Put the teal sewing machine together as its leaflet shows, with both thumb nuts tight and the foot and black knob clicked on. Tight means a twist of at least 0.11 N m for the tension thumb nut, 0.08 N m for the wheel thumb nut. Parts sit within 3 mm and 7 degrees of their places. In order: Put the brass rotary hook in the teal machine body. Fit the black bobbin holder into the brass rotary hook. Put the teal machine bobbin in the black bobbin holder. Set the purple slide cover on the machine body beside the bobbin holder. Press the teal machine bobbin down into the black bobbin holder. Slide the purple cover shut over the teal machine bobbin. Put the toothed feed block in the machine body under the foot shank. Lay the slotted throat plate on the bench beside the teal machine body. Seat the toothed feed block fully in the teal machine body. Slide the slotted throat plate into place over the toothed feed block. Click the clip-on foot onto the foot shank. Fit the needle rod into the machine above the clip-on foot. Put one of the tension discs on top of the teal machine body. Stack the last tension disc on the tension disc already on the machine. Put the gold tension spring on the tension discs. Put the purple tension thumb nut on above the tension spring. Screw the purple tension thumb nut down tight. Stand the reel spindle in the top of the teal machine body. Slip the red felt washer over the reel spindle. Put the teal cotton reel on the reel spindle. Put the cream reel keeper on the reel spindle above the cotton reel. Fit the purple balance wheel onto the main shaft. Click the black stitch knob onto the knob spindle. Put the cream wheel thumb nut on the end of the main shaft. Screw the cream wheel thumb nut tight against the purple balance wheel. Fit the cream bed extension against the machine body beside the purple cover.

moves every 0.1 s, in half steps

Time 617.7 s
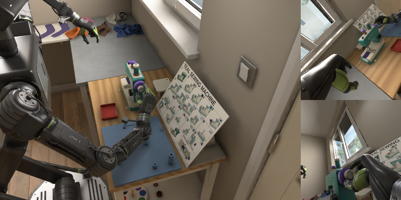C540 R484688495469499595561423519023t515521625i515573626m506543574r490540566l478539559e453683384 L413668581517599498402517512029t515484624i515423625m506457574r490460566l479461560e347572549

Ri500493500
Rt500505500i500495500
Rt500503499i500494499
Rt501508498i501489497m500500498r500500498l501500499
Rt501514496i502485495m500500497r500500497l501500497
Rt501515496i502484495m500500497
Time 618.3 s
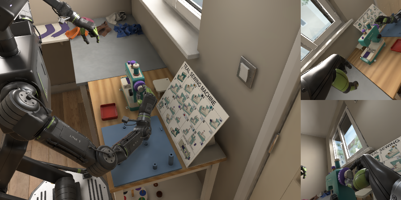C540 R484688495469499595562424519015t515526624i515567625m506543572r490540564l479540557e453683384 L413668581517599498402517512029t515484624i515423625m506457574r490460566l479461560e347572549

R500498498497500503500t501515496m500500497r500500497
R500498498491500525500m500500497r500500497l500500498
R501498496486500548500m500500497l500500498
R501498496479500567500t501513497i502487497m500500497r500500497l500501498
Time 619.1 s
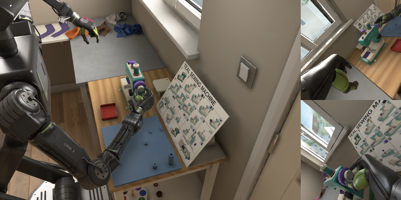C540 R485688495469499595595506531015t514525624i515566625m506544564r490541558l478541552e449684372 L413668581517599498402517512029t515484624i515423625m506457574r490460566l479461560e347572549

R498498498474500584500m500501498r500501498l500501498
R498500498472500584500t502516496
R498500498472500584500i502485496r499501499
R498500498472500584500
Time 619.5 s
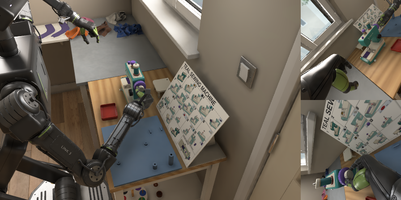C540 R485688495470498595571567524015t514526624i515567626m506545563r490542556l478542551e444690377 L413668581517599497402517512029t515484624i515423625m506457574r490460566l479461560e347572549

R498500498472498584500e545470528
R501500496472498584500
R498500498474498582500
R498498498474498582500
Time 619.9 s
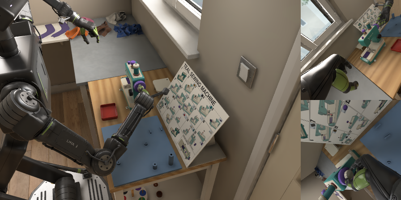C540 R485688496470498595524597509015t514526624i515567626m506545563r490542556l478542551e452684384 L413668581517599498402517512029t515484624i515423625m506457574r490460566l479461560e347572549

R499498496472498584500
R499498496472498584500
R498498498474500584500
R498498498474500584500
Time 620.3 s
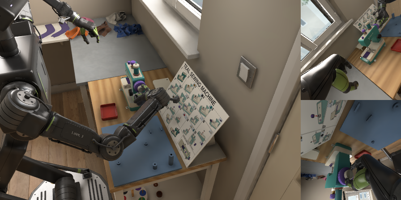C540 R485689496470499595461591489015t515526624i515567626m506545563r490542556l478542551e459677395 L413668581517599498402517512029t515484624i515423625m506457574r490460566l479461560e347572549

R498498498474498582500
R498498498476498573500e520458551
R498498498481500557500
R500498498491500533500
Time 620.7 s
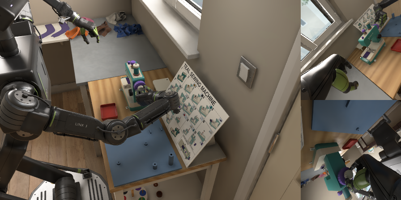C540 R485689496470499595418552475014t515526624i515567626m506545563r490542556l478542551e462669406 L413668581517599498402517512029t515484624i515423625m506457574r490460566l479461560e346572549

R498498498497500512500
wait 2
Rt501511498i502488497r500501500
Rt500504499i500496499
R500498498t500499500i500501500r500499500
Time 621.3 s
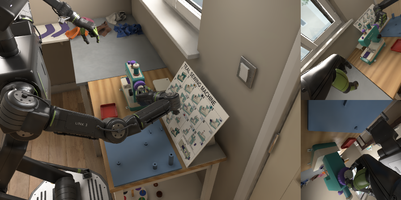C540 R485689496470499595417550474016t515526624i515568626m506545563r490542556l478542551e462669408 L413668581517599498402517512029t515484624i515423625m506457574r490460566l479461560e346572549

Rt500497500i500503500r500499500
Rt500495500i500505500
Rt500494500i500506500m500499505r500500503l500498504
Rt500497500i500504500m500500506r500499504l500499503
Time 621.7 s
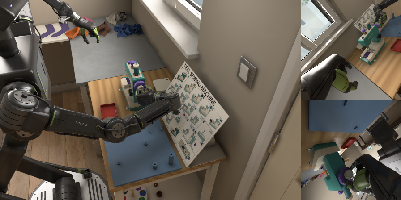C540 R485689496470499595417550474022t515521624i514572626m506544564r490541557l478541551e463668408 L413668581517599498402517512029t515484624i515423625m506457574r490460566l479461560e347572549

Rm500501507r500499508l501498506
R498498498500500498500i501499499m500500506l501499503
R497498497503500488500m500499505l500500502
R497498495507500477500i500499500r500500502l500500502e501508476
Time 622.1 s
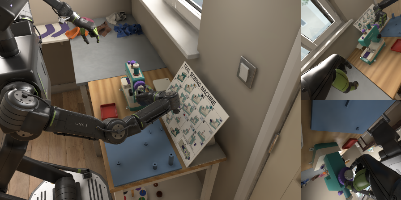C540 R485689496470499595420555475023t515520624i515573625m506543573r490540564l478540556e462669407 L413668581517599497402517512029t515484624i515423625m506457574r490460566l479461560e346572549

R499498496513500460500m500500502r500500502l501499502
R498498498519500443500l501499503
R498498498524500427500
R499498496528500416500
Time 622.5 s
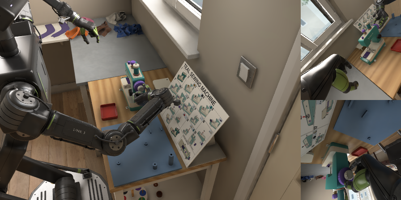C540 R485689496470499595455588486023t515520624i515574626m506544574r490540566l479539559e461673397 L413668581517599497402517512029t515484624i515423625m506457574r490460566l479461560e346572549

R498498498530500410500
R498496498530500410500
R498496498530500410500e473528443
R498498498530502410500
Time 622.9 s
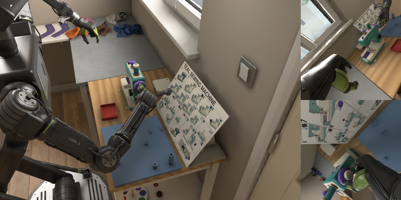C540 R485689496469499595522597508023t515520624i515574626m506544574r490540566l479539559e456680384 L413668581517599497402517512029t515484624i515423625m506457574r490460566l479461560e347572549

R498498498530502410500
R498498498530500410500
R498496498530500410500
R500498498530502410500e465524474
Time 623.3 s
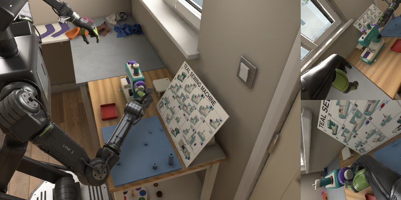C540 R484688495468499595577558526023t515520624i515574626m506544574r490540566l479539559e447687376 L413668581517599497402517512029t515484624i515423625m506457574r490460566l479461560e347572549

R500498498531502413500
R500500498531502413500
R501498496530502410500
R503498497530502410500e535470510
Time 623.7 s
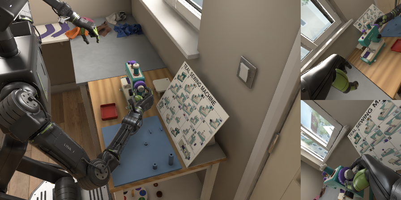C540 R484688496469499595595499531023t515520624i515574626m506544574r490540566l479539559e449685372 L413668581517599498402517512029t515484624i515423625m506457574r490460566l479461560e347572549

R503498497532502411500
R497496497531500413500
R497496497527500422500
R497496497522498435500
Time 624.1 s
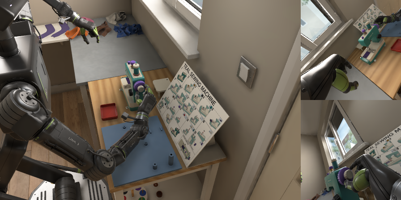C540 R484688495469499595574436523023t515520624i515574626m506544574r490540566l479539559e452683380 L413668581517599498402517512029t515484624i515423625m506457574r490460566l479461560e347572549

R497498497512498462500
hold
hold
Rt500505500i500494500
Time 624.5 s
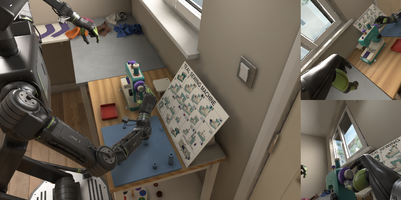C540 R484688495468500595561424520023t515520624i515573626m506544574r490540566l479539559e453683384 L413668581517599498402517512029t515484624i515423625m506457574r490460566l479461560e347572549

hold
R500496498i500494500
Rt500504500i500498499
Rt500499500i500498499
Rt501505499i501493498m500500499r500500499
Rt501510498i502488498m500500497r500500497l500500498
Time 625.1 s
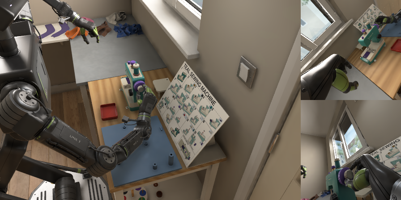C540 R484688495468499595562424520017t515524624i515568625m506544574r490540566l479539559e453683384 L413668581517599498402517512029t515484624i515423625m506457574r490460566l479461560e347572549

Rt501514496i502484496l501500497
R498498498499500504500m500500497r500500497
R498498498493500525500t501514496m500500497r500500497l501501497
R498498498486500548500m500500497r500500497
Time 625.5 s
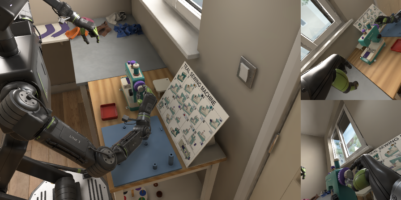C540 R484688495468499595564426521014t515526624i515566625m507544571r490540563l479539557e453683383 L413668581517599497402517512029t515484624i515423625m506457574r490460566l479461560e347572549

R501498496479500567500t502514497m500500497r500500497l500500498
R500498498475500578500m500500497r500500497l500500498
R500498498472502584500
R500498498472500584500i502487497m500500497r500501497l500501498
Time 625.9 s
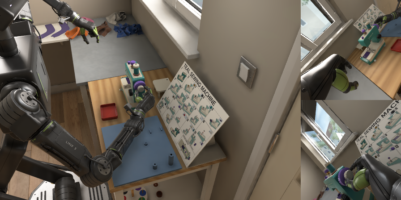C540 R484688495469498595592473530015t514525624i515566625m507544567r490540560l479539554e450684373 L413668581517599498402517512029t515484624i515423625m506457574r490460566l479461560e347572549

R498498498472498584500
R498498498472500584500
R498500498474500584500m500501498r500501499l500501499
R498500498474500584500
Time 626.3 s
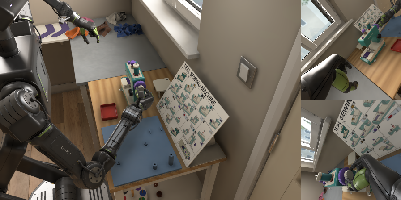C540 R485688495469498595584546528014t514526624i515566626m507544564r490541557l479541552e443690375 L413668581517599497402517512029t515484624i515423625m506457574r490460566l479461560e347572549

R498500498472500584500
R500500498472498582500i502486496r499501499l500501499e545470528
R500498498472498582500
R498498498472498584500
